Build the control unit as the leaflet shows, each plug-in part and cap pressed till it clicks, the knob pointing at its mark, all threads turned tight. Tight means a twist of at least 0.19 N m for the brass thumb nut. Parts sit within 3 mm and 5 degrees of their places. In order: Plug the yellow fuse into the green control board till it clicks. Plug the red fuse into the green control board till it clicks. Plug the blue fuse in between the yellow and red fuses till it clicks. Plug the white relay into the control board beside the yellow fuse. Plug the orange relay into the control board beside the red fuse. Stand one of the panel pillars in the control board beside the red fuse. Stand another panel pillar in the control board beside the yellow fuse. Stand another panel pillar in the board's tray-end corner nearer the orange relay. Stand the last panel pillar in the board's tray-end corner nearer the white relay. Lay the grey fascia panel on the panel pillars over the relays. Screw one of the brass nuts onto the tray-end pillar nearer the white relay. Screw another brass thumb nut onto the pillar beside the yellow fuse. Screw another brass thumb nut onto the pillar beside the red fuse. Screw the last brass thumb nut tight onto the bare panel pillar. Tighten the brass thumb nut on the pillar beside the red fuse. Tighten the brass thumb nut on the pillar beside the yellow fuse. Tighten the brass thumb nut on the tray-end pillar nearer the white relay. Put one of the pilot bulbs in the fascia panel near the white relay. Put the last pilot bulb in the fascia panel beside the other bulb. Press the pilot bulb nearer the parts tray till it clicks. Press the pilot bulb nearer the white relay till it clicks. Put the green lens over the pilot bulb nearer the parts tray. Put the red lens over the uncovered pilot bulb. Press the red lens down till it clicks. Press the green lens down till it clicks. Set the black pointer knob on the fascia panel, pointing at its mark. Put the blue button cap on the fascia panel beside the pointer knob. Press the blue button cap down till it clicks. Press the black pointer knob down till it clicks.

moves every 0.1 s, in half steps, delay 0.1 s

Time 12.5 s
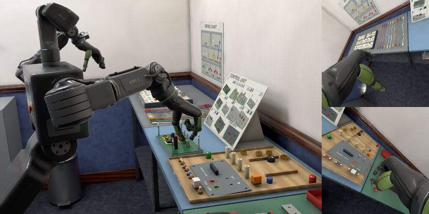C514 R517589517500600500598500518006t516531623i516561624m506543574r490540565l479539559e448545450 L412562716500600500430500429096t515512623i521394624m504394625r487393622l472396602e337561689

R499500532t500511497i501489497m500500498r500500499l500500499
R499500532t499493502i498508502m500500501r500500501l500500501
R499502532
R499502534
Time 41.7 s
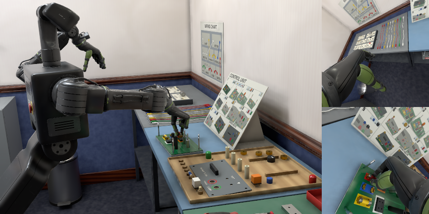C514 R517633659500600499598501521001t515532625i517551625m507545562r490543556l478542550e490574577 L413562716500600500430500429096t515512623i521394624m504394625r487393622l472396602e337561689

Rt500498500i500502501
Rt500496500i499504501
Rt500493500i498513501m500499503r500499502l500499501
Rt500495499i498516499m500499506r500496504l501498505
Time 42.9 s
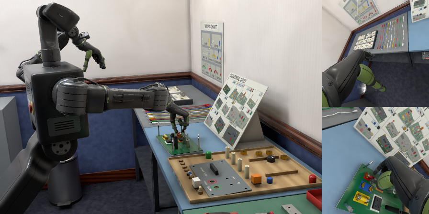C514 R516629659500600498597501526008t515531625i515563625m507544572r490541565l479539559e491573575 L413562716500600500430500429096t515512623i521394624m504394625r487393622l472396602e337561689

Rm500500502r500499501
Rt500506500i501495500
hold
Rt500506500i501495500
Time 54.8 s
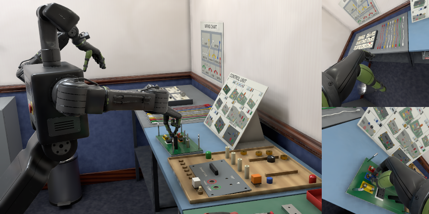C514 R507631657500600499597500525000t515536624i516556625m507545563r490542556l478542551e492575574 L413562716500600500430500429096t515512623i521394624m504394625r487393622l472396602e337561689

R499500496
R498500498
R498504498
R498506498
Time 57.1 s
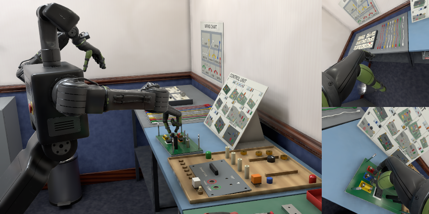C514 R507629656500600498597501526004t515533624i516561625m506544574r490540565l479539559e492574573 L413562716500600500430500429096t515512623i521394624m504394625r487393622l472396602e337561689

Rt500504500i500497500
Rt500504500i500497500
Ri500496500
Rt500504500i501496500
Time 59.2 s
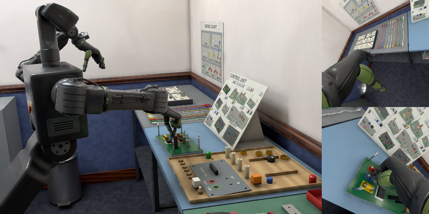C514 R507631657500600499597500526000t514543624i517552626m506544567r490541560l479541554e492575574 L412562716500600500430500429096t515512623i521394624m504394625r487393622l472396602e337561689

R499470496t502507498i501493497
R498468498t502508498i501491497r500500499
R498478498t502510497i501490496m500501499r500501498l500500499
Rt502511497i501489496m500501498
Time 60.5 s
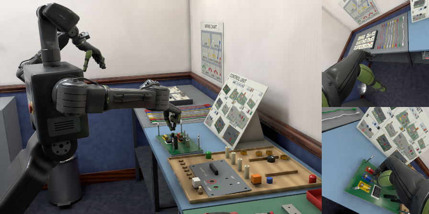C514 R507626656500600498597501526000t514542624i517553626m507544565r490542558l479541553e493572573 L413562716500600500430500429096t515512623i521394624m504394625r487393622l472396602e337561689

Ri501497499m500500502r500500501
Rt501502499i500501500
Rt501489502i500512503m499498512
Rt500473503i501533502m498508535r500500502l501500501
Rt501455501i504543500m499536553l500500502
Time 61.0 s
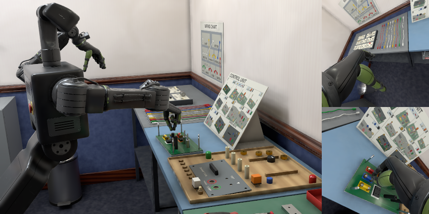C514 R507626656500600498597501526000t514541624i517556627m506543570r490542560l478540555e493572573 L413562716500600500430500429096t515512623i521394624m504394625r487393622l472396602e337561689

Rt501461499i505540496m500557544r500501503
Rt501469495i506523495r500500502l500500502
Rt500484496i504511497m502526504r500500502
Rt500492498m501515500l500500502
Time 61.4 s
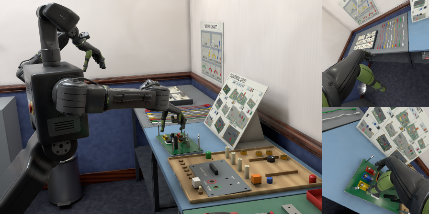C514 R507626656500600498597501526087t515495625i522603625m505592626r490542563l478540557e493572573 L413562716500600500430500429096t515512623i521394624m504394625r487393622l472396602e337561689

Rt500498500i500501500r500499502
hold
R500496498t500505501i500495501m500496499r500499502l501499501
R500486498t500506501i500495501
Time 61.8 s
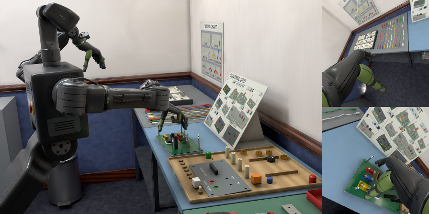C514 R507626656500600498597501526096t515488623i524606624m506606626r490541565l478540559e493572573 L413562716500600500430500429096t515512623i521394624m504394625r487393622l472396602e337561689

R499472496t500505501i500495501m500496500
R500454488m500498500
R501444478t500506500i500495500m500495500e517466482
R503456464t500513500i500488500m500488500
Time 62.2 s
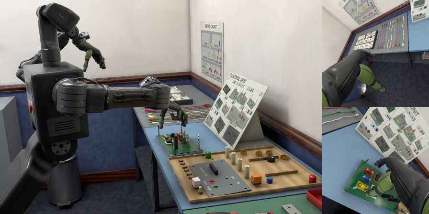C514 R507620655500600498597500526092t515494624i524600626m506601625r490540566l479539559e494570572 L413562716500600500430500429096t515512623i521394624m504394625r487393622l472396602e337561689

R505476452m500488500
R504490448t500512500i500489500m500488500
R506496446t500513500i500489500m500488500
R506498446t500513500i500489500m500488500
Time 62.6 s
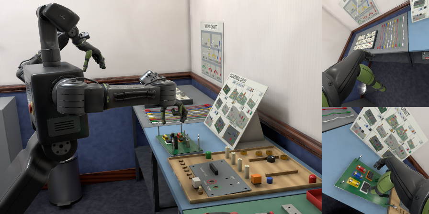C514 R508614647500600498597500526066t515507624i524588626m506588625r490540566l479539559e500566564 L413562716500600500430500429096t515512623i521394624m504394625r487393622l472396602e337561689

R504498446t500511500i500489500m500488500
R504498446t499500500i500499500m500499500
R504498446500502500500t500504499i500497499m500498499r500500498l500500499e516496458
R506498446t500502500i500495500m500496500r499500500l500501500
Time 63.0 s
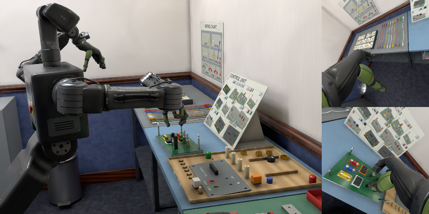C514 R509614635500600498597500526041t515519624i524575626m506575625r490540566l479539559e504567554 L413562716500600500430500429096t515512623i521394624m504394625r487393622l472396602e337561689

R506498446i500495500m500495500l500500501
R504500446t500502500i500496500m500496500r500500501l500500501
R504498446t500504500m500499500
R506498444t500502500m500499500
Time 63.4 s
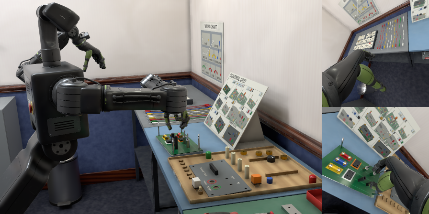C514 R511614624501600499597500525035t515521624i524572625m506572625r490540566l479539560e508567544 L413562716500600500430500429096t515512623i521394624m504394625r487393622l472396602e337561689

R507498440500502502500t500503500i500498500m500498500r500500499l500500499
R506500436t500499500i500500501m500499500r500499500e507498442
R507500430i500501500r500499500e506492432
R507498424i500501500m500501500r500500501l501500500
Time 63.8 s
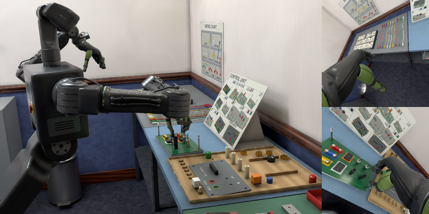C514 R512614612500600499597500524031t515524624i524570625m506570625r490540566l478539559e509567532 L413562716500600500430500429096t515512623i521394624m504394625r487393622l472396602e337561689

R508498420
R510498410502500500500
R511500401502502500500
R510502396e474494391
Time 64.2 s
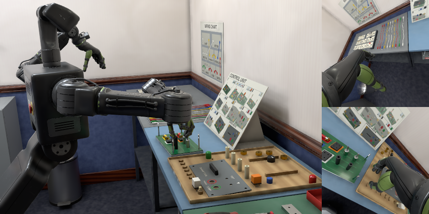C514 R514614595500600499597500524033t515523624i524571625m506571625r490540567l479539559e509567513 L413562716500600500430500429096t515512623i521394624m504394625r487393622l472396602e337561689

R510502394e464486391
R512500395500502502500
R512502395
R512502395
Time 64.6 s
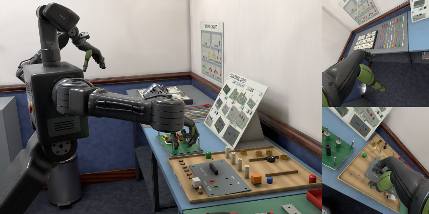C514 R517615572500600500597500523033t515523624i524571625m506571625r490540567l479539559e501565489 L413562716500600500430500429096t515512623i521394624m504394625r487393622l472396602e337561689

R512502393
R510502392500502500500
R510504396
R509518412
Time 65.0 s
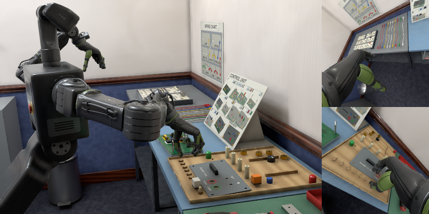C514 R519616549500600500597500522033t515523624i524571625m506571625r490540567l479539559e484562467 L413562716500600500430500429096t515512623i521394624m504394625r487393622l472396602e337561689

R508532432
R506536460
R504530484
R502518498
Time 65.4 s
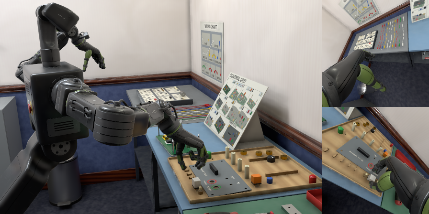C514 R520621534500600500598500522033t515523624i524571625m506571625r490540567l479539559e470560457 L412562716500600500430500429096t515512623i521394624m504394625r487393622l472396602e337561689

hold
hold
hold
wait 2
R502500502
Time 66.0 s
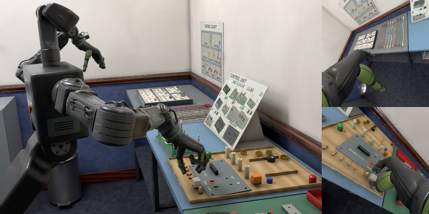C514 R521623534500600500598500522033t515523624i524571625m506571625r490540567l479539559e471560457 L412562716500600500430500429096t515512623i521394624m504394625r487393622l472396602e337561689

hold
hold
R502500500
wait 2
R507502495
R514504488
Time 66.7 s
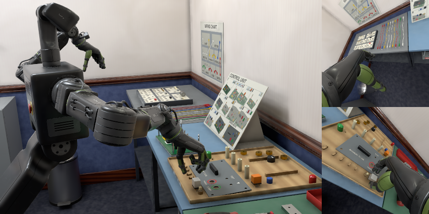C514 R521624535500600500598500522033t515523624i524571625m506571625r490540567l479539559e471560458 L412562716500600500430500429096t515512623i521394624m504394625r487393622l472396602e337561689

R519510483500502502500
R521518483
R514524488
R505526495
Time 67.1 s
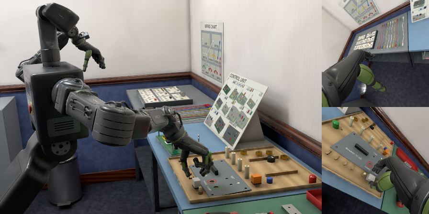C514 R524626532499600499598501521033t515523624i524571625m506571625r490540567l479539559e471560457 L412562716500600500430500429096t515512623i521394624m504394625r487393622l472396602e337561689

R500524498
R500520500
R502512500
hold
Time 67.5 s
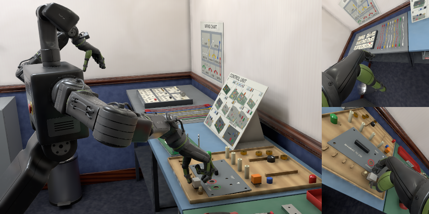C514 R525631531499600500598501521033t515523624i524571625m506571625r490540567l479539559e471561458 L412562716500600500430500429096t515512623i521394624m504394625r487393622l472396602e337561689

R500500500
Rt500504500i500495500m500496500
Rt500505500
Ri500495500m500496500
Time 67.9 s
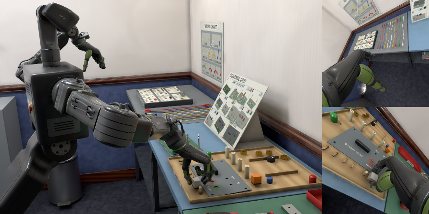C514 R525632531499600500598501521030t515524624i524569625m506569625r490540567l479539559e472561458 L412562716500600500430500429096t515512623i521394624m504394625r487393622l472396602e337561689

Rt500504500i500495500m500496500
Rt500504500i500495500m500496500
Ri500495500m500496500
Rt500499500i500499500m500496500
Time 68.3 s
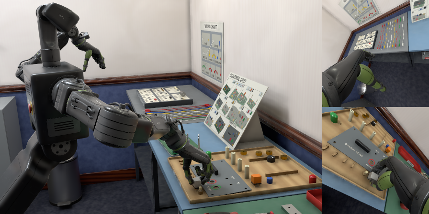C514 R525632531499600500598501521020t515529624i524563626m506564625r490540567l479539559e472561458 L412562716500600500430500429096t515512623i521394624m504394625r487393622l472396602e337561689

Rt500501500i500498500m501500500
Rt501511497i499495498m500497498r500500498l500500499
Rt502521494i499490497m500493497r500500497l500500498
Rt503527490i498487495m499489495l500500497
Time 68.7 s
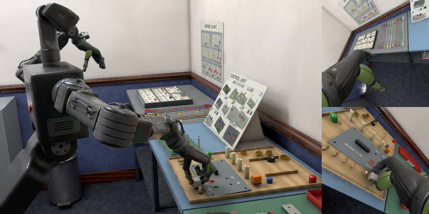C514 R525632531499600500598501521018t515529624i524562626m507563625r490540566l479539559e471561458 L412562716500600500430500429096t515512623i521394624m504394625r487393622l472396602e337561689

Rt503525491r500500497
Ri497486495m499488495r500500497l501501497
Rr500500497
Ri498486495r500500497l501501498
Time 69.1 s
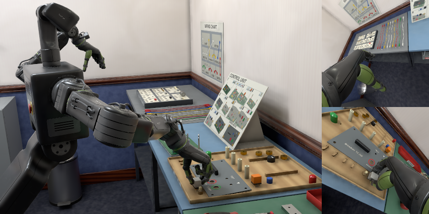C514 R525632531499600500598501521016t515531624i523562625m506563625r490540562l479540555e472561458 L412562716500600500430500429096t515512623i521394624m504394625r487393622l472396602e337561689

R502498500r500500497l500500498
R502486500
R502472500r500501497l500500498
R500452502
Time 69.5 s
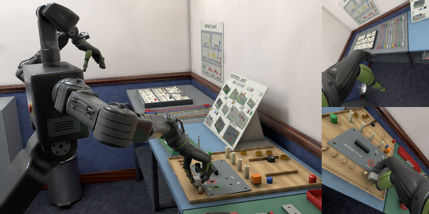C514 R525630531499600499598501521016t515531624i524561625m506562625r490540559l479540553e471561458 L413562716500600500430500429096t515512623i521394624m504394625r487393622l472396602e337561689

R499434504502498500500
R498426512502494500500r499501499l500501499
R496424524500490500500
R493430544500482500500
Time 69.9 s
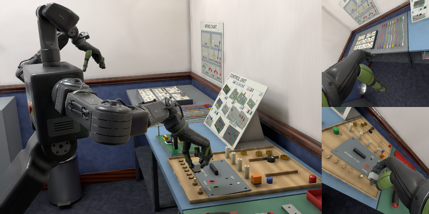C514 R524616533500600500597500524016t515531624i524561625m506562625r490541557l479541551e469559457 L412562716500600500430500429096t515512623i521394624m504394625r487393622l472396602e337561689

R491440561500476500500r500502499l500501499
R486458577502468500500
R485474587502464500500e557498539
R484488591502462500500e560496547
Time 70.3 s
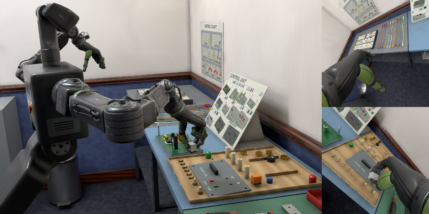C514 R522605547500600501590500543016t515531624i524561625m506562625r490543556l478542551e476560461 L412562716500600500430500429096t515512623i521394624m504394625r487393622l472396602e337561689

R484496593502462500500
R482502592502462500500
R482500592502462500500
R484500591502462498500
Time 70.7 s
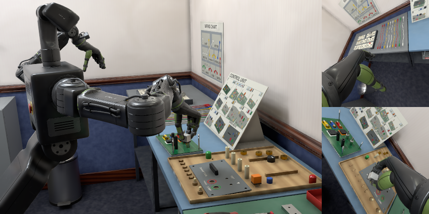C514 R518604567500600501574499567016t515531624i524561625m506562625r490543556l478542550e489560472 L413562716500600500430500429096t515512623i521394624m504394625r487393622l472396602e337561689

R484498591502462498500
R482500590502462498500e544500569
R482500590502462498500
R482498590502460500500
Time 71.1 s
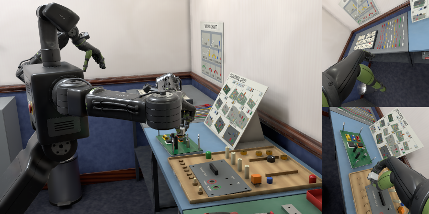C514 R514604587501600502552498585016t515531624i524561625m506562625r490543556l478542550e500561487 L413562716500600500430500429096t515512623i521394624m504394625r487393622l472396602e337561689

R480498590502460500500
R482498590502462498500
R483498588502462498500
R483498588502462498500e518500584
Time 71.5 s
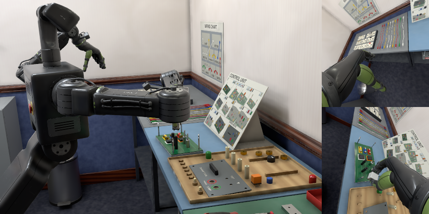C514 R510604608501600502525498597016t515531624i524561625m506562625r490543556l478542550e507562504 L413562716500600500430500429096t515512623i521394624m504394625r487393622l472396602e337561689

R481500588502462498500e513502591
R481504588502462498500e507508588
R481514584502464498500e501514587
R485526573502468498500
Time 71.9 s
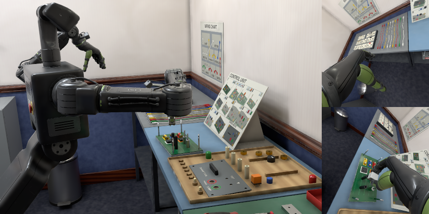C514 R506605627501600503497497600016t515531624i524561625m506562625r490543556l478542550e510563523 L413562716500600500430500429096t515512623i521394624m504394625r487393622l472396602e337561689

R487540557502474498500
R492548539502482498500
R494550523500490498500
R496550512500494498500
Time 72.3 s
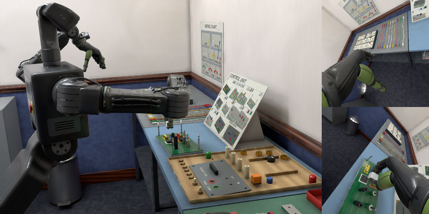C514 R504614639501600504480497598016t515531624i524561625m506562625r490543556l478542550e508569538 L413562716500600500430499429096t515512623i521394624m504394625r487393622l472396602e337561689

R497546504
R498538500
R498530498
R498516498
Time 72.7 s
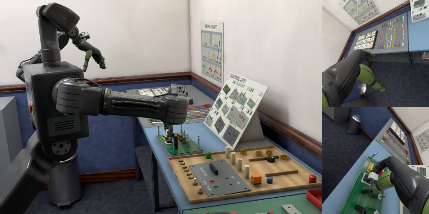C514 R504624641502600504478497598016t515531624i524561625m506562625r490543556l478542550e507574540 L413562716500600500430500429096t515512623i521394624m504394625r487393622l472396602e337561689

hold
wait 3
R499496496
hold
R499496496t504525491m499489496
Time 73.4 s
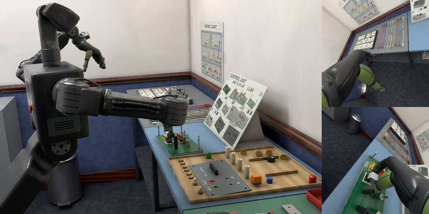C514 R504626641502600504478497598016t515531624i524561625m506562625r490543556l478542550e507576540 L413562716500600500430500429096t515512623i521394624m504394625r487393622l472396602e337561689

hold
hold
R502498498498500502500
R502498500496500501500
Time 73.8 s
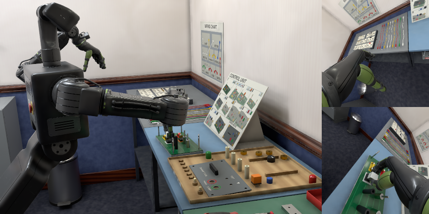C514 R504625640502600504478497598016t516530624i524561625m506562625r490543556l478542550e507576540 L413562716500600500430500429096t515512623i521394624m504394625r487393622l472396602e337561689

hold
R500500500498500500500
R500504498
R500506498
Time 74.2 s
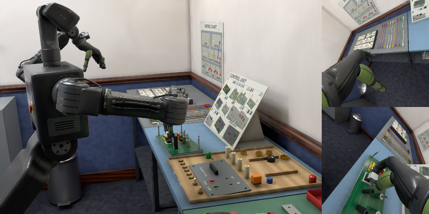C514 R504626641501600501479499598016t516530624i524561625m506562625r490543556l478542550e507575541 L413562716500600500430500429096t515512623i521394624m504394625r487393622l472396602e337561689

R501506496
hold
hold
R499506496t504529488i497484494m499487494
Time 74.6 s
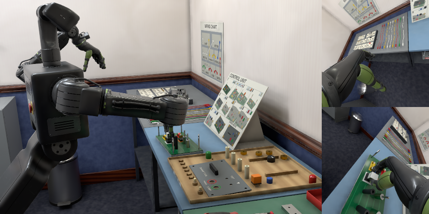C514 R504627641501600502478499598016t515531624i524561625m506562625r490543556l478542550e507576541 L413562716500600500430500429096t515512623i521394624m504394625r487393622l472396602e337561689

R499512496t505536483i496480492m499484492
R499518496t505537483m499483492e500502502
R499522496
R501526496
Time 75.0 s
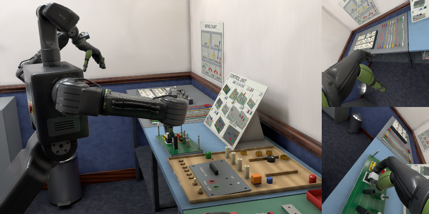C514 R504627641501600502478498598016t515531624i523561625m505562625r490543556l478542550e507576541 L413562716500600500430500429096t515512623i521394624m504394625r487393622l472396602e337561689

R501530496
R501530496
hold
hold
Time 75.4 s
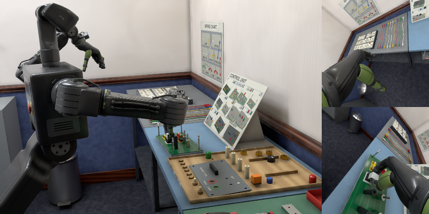C514 R504628641502600503478498598016t514531624i522561625m505562624r490543556l478542550e506576542 L412562716500600500430500429096t515512623i521394624m504394625r487393622l472396602e337561689

R501530496
R501534496
R501538496
R498534498
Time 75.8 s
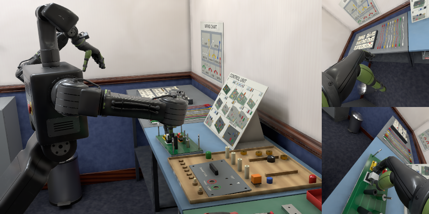C514 R504629641502600502478498598016t514531624i522561625m505562624r490543556l478542550e506576542 L412562716500600500430500429096t515512623i521394624m504394625r487393622l472396602e337561689

hold
hold
R499518496
R501506496
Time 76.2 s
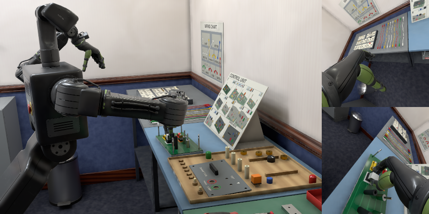C514 R504629641502600502479498598016t514530624i522560625m504561624r490543556l478542550e506577542 L412562716500600500430500429096t515512623i521394624m504394625r487393622l472396602e337561689

R500504498
R499502496t504529488i499485494m501488494
Rt501511497i500495498m500496498
Rt500499500i500501500m500501500
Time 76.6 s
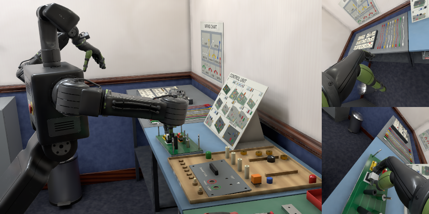C514 R504629641501600501478499598016t514530624i522561625m505562624r490543556l478542550e506576542 L413562716500600500430500429096t515512623i521394624m504394625r487393622l472396602e337561689

Rt500497500i499503500m499503500
Rt500495500i499505500m499504500
hold
Rm500502500r500500501l500500501
